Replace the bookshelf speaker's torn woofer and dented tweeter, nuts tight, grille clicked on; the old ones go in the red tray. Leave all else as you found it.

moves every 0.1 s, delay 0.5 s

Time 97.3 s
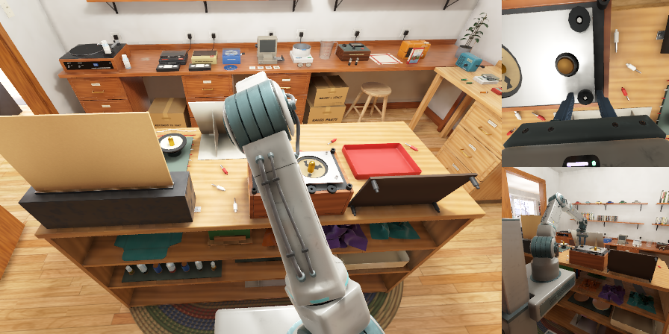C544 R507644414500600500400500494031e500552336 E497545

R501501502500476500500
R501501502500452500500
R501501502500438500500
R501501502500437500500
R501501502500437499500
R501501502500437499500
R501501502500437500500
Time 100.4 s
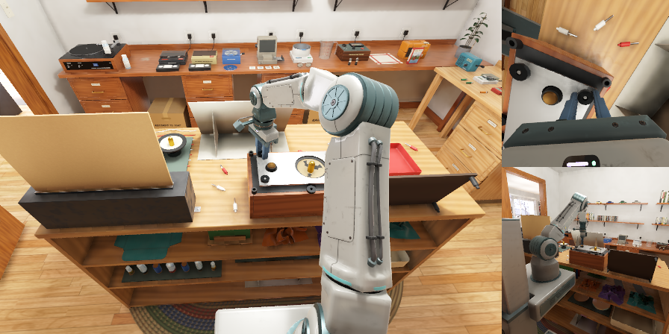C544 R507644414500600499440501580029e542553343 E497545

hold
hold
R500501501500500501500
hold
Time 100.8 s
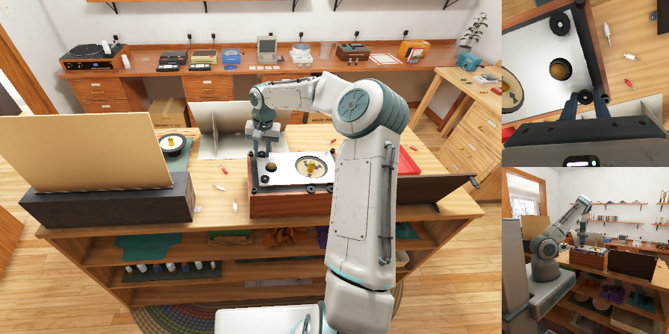C544 R507644414501600499400501506029e549557345 E497545

R500501502500500501515
hold
R501502501
R502502501500500500500
R502502501500513500500
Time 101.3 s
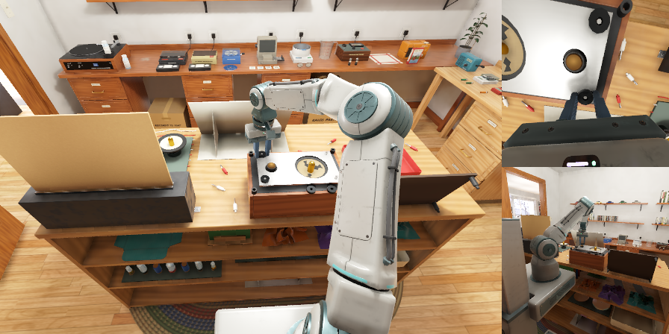C544 R507644414500600499404500471029e551558345 E497545

R501501502500536500500
R501502502499555500500
R500501502499562500500
R501501502500563500500
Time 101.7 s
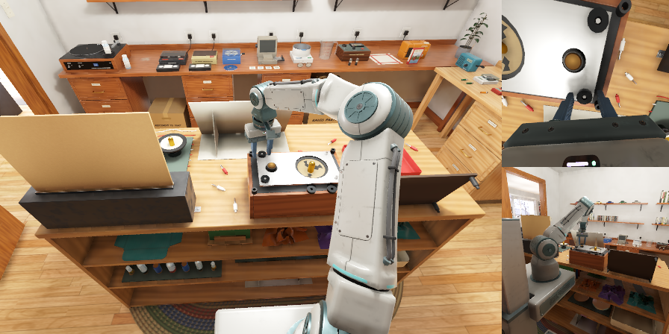C544 R507644414500600500404500471044e551558345 E497545

R501501501500563500500
R501501501500563500500
R501502501500563501500
R501501502500563500500
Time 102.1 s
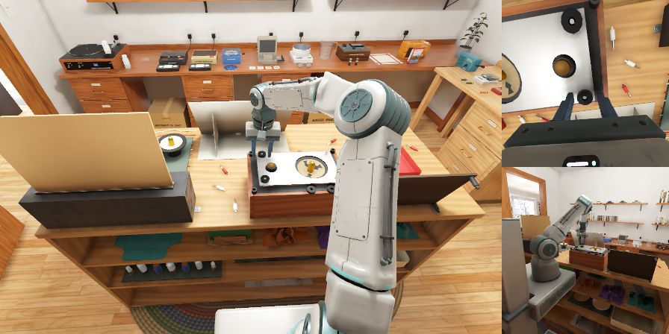C544 R507644414500600500401500512044e548556344 E497545

R501501501499563500500
R501501502500562500500
R501502502500562501500e487491492
R501502501500563501500
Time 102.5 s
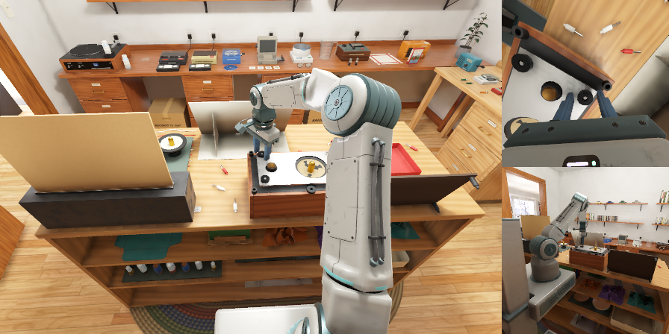C544 R507644414500600499445501584044e541552343 E497545

R501501502499563500500
R501501502499563500500
R500501502500563500500
R501502501500563500500
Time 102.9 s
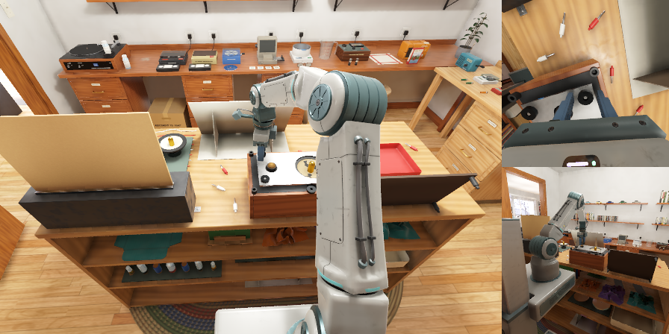C544 R507644414500600500529500596044e534550341 E497545

R501502501500563500500
R501502502500563501500
R501502502500563501500
R501501501500563501500
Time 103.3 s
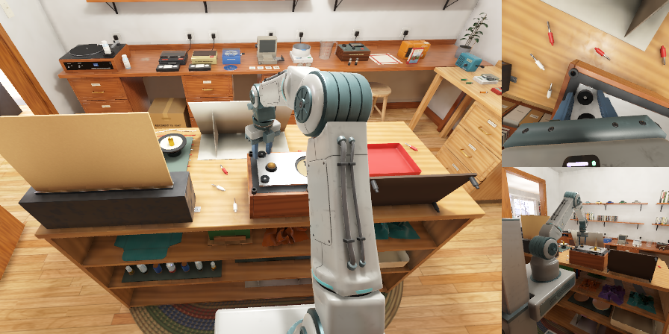C544 R507644415500600499592500540044e527549340 E497545

R501501501500562500500
R501501501500562500500
R501502501500563500500
R501502502500563501500
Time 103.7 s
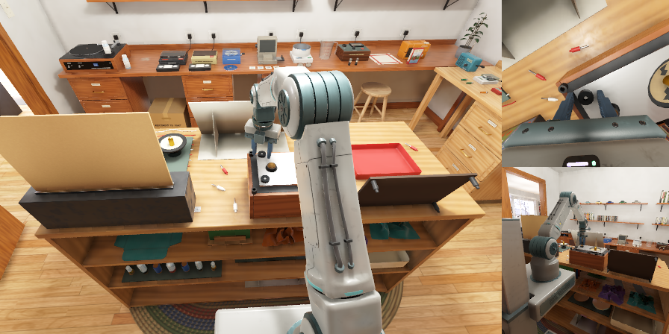C544 R507644414500600500590500456044e520548338 E497545

R501502502500563501500
R501501502500563500500
R501501501499563500500e486499493
R500502501500563500500
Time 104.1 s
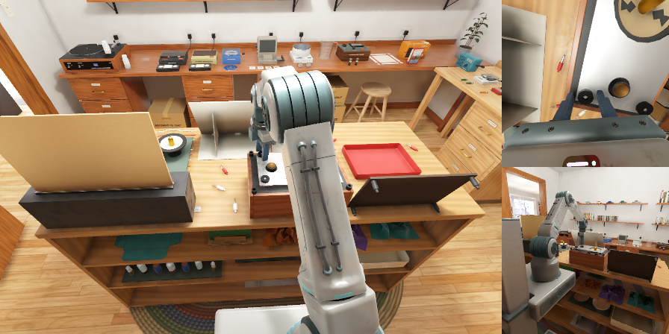C544 R507644414500600500525500403044e514549337 E497545

R501502502500563500500
R501502501500550500500
R501501501500526500500
R501502501500508500500
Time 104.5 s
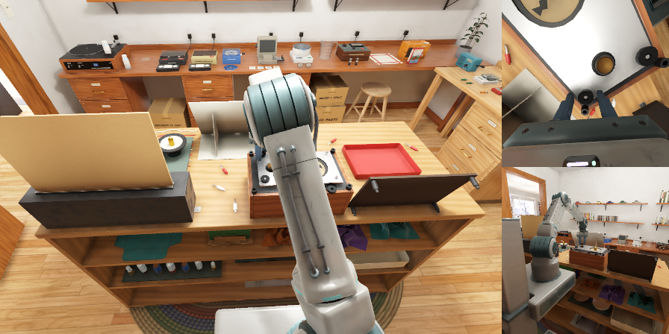C544 R507644414500600500442500419044e506550336 E497545

hold
hold
R501502502500499500460
R501501502500499500460
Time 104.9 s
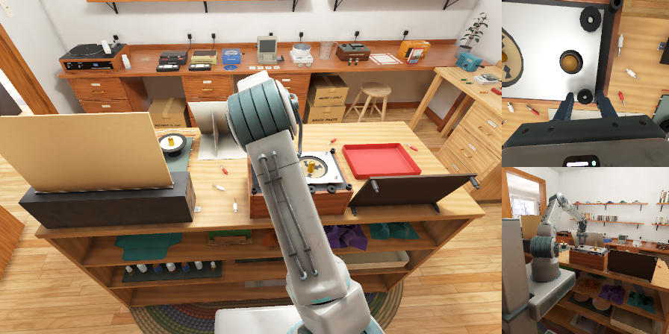C544 R507644414500600499401500487044e501552336 E497545

R501501502500500500468
hold
R501501502500496501500
R501501502500476500500
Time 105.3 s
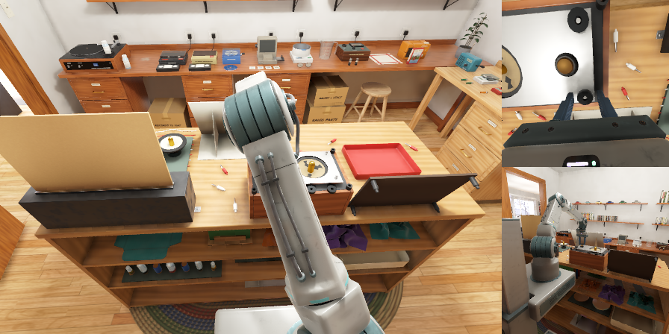C544 R507644414500600500400500494044e500552336 E497545

R501501502500453500500
R501501502500440500500
R501501502500437500500
R501501502500437500500
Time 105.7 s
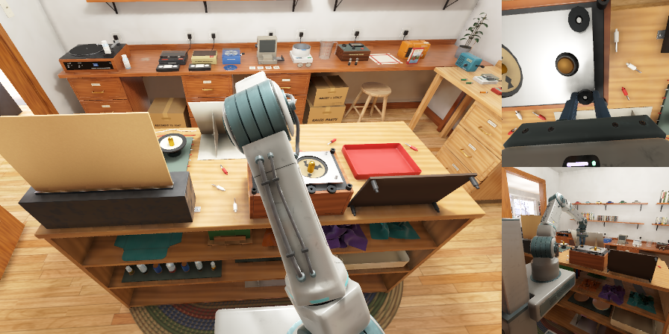C544 R507644414500600500400500494028e500552336 E497545

R501501502500437500500
R501501502500437500500
R501501502500437499500
R501501502500437499500
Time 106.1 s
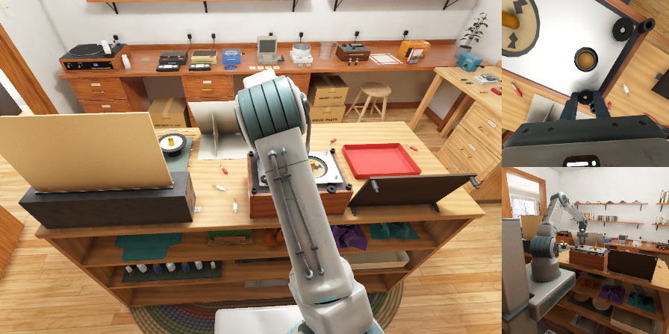C544 R507644414500600500423500436028e504551336 E497545

R501501502500437500500
R501501502500437500500
R501501502500437500500
R500501502500437500500
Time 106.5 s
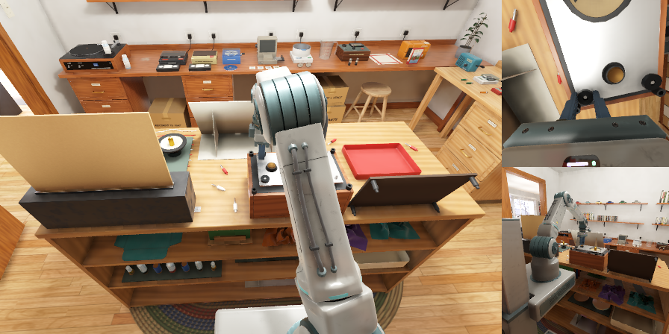C544 R507644414500600500499500400028e511549337 E497545

R500501502500437500500
R500501503500437499500
R501501503500437499500
R501501503500437499500
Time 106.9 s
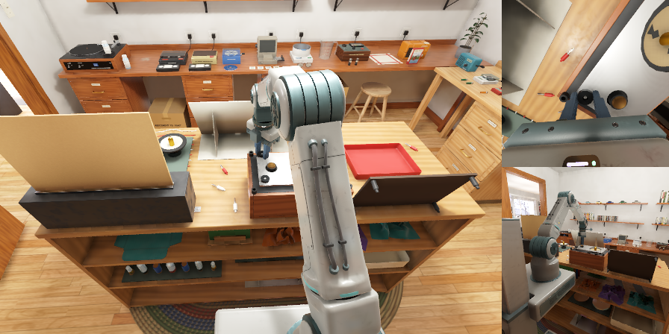C544 R507644414500600500576500435028e518548338 E497545

R501501503500437500500
R500501503501437500500
R500501503501437500500
R500501503501437500500
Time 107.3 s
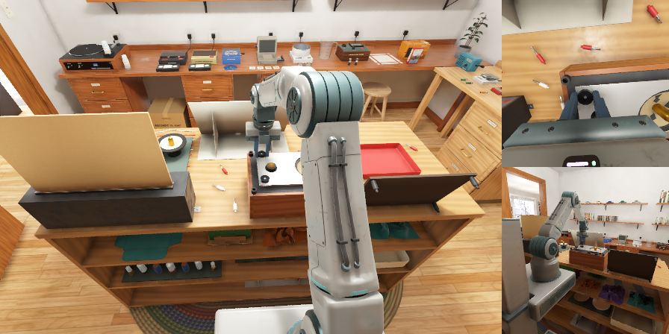C544 R507644414500600499599500516028e525548339 E497545

R500501503501437500500
R500501502501437500500
R500501502501437500500
R500501502500437500500
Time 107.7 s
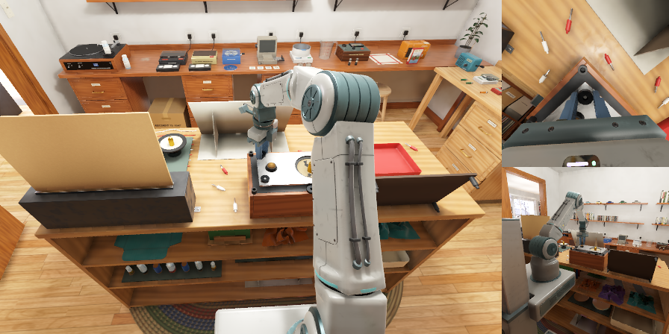C544 R507644414500600499552501585028e531550341 E497545

R500501502500437500500e521504500
R500501502500437501500
R500501502500437501500
R500501502500437500500
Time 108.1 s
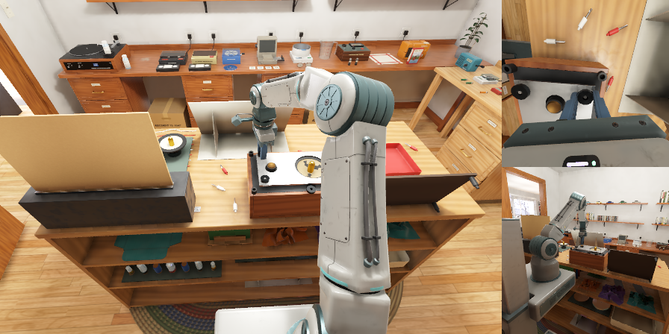C544 R507644414500600499468501595028e538551342 E497545

R500501502500441500500
R500501502500461501500
hold
hold
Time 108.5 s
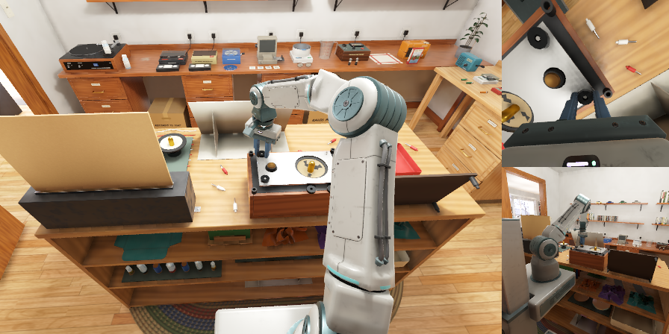C544 R507643414500600499407501537028e545555344 E497545

hold
R500501502500500500514
hold
hold
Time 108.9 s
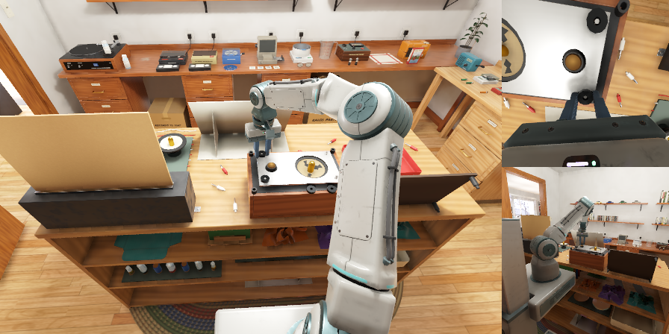C544 R507643414500600499404500472028e551558345 E497545

hold
R501502501500513501500
R501502501500536501500
R501502501500555500500
R501502501499562500500
